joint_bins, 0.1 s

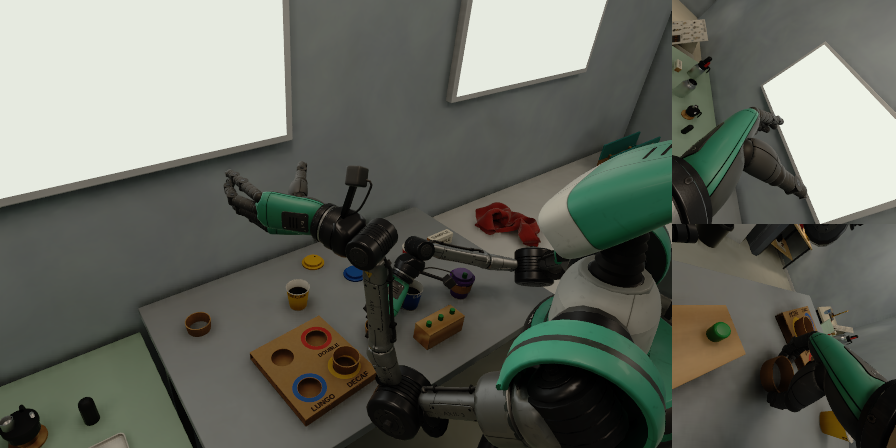R joints 30 35 -36 112 69 -70 -60, 437 -43 25, 31 12 -94, -13 99 8, 53, tips 15 10 125, 24 78 125, 6 78 125, -10 40 59, -21 41 53. L joints 51 -2 3 126 3 -79 92, 551 199 512, 78 -62 11, -62 -78 4, 96, tips 15 12 123, 21 -106 124, 4 -106 125, -13 -107 122, -28 -104 102. Torso joints 294. Base. Camera 102 719 852, 44 -72 -54, -85 -53 3

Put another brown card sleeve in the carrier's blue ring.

136 124 127 128 131 121 131 99 128 128 128 128 128 128 128 128 128 128 129 127 128 128 128 128 128 128 128 128 128 128 255 128 128 128 128 128 128 128 128 128 128 128 128 128 128 128 128 128 128 128
